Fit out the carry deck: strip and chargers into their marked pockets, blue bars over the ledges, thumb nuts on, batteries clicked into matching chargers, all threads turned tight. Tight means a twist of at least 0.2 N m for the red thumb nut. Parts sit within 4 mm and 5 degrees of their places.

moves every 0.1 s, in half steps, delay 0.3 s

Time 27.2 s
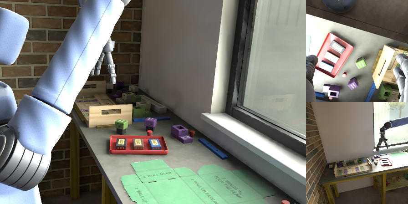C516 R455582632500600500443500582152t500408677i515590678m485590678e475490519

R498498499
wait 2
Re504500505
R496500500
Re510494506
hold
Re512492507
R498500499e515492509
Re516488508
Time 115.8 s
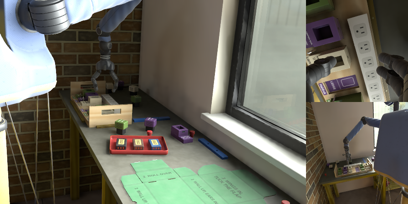C516 R442632761502600500600498505084t500446676i515553678m485553678e493478692

R568500427500524500500e559498430
R570498428501524498500
R571498426498522499500
R572500424498522499500
R571502426500522500500e550504418
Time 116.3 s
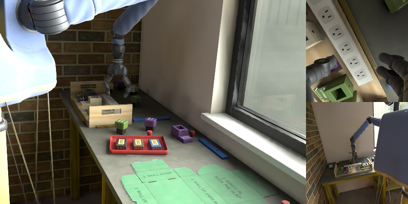C516 R462633740501600500599499483084t500446676i515553678m485553678e512477672

R570500428500522500500
R570498428498522499500
R571500426498522499500
R571500426498522499500e539508409
R571498426500524500500e534506406
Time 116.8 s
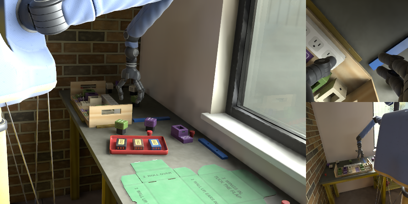C516 R483633720501600500593499462084t500446676i515553678m485553678e527477648

R571498426500524500500e530510404
R571500426498522499500e527514404
R571500426498522499500e523516404
R570500428500522500500e519518404
R570500428500522500500e515516402
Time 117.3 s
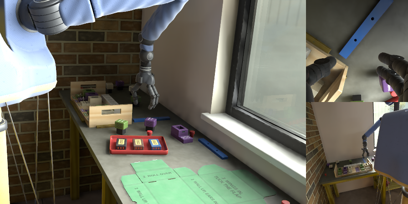C516 R503634699500600500582500443084t500446676i515553678m485553678e538479621

R571498426499522497500e512520402
R571500426499522497500e510530399
R570500428498522499500e507538399
R569500429500522500500e503548399
R566498433500522500500e500568395
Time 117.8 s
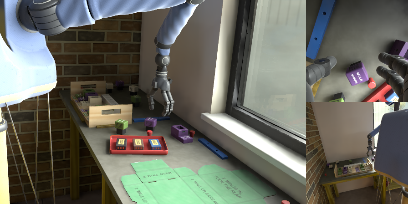C516 R522634680500600500569500428084t500446676i515553678m485553678e542483593

R563498435498520499500e498584396
R548498447498516499500e494568424
R532498463499512497500e493542449
R515496483e496522479
hold
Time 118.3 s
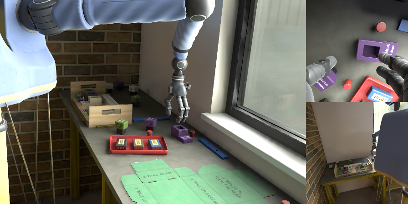C516 R541635661499600500553501415084t500446676i515553678m485553678e543499562

hold
hold
R498514499e502516504
R500530500e504528509
R501540503e504532512
